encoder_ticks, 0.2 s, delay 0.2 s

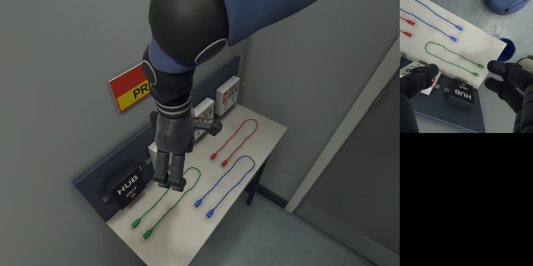R joints 140 26 -126 116 -61 34 56, 664 -111 1153, 0 0 -100, -47 88 0, 76, tips 0 -57 177, 15 42 172, -15 42 172. Torso joints 660. Camera 428 76 1597, 46 -48 -75, -73 -68 0
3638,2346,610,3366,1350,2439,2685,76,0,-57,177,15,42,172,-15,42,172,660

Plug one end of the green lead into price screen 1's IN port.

3609,2321,594,3356,1386,2408,2599,43,0,-39,163,15,26,160,-15,26,160,660
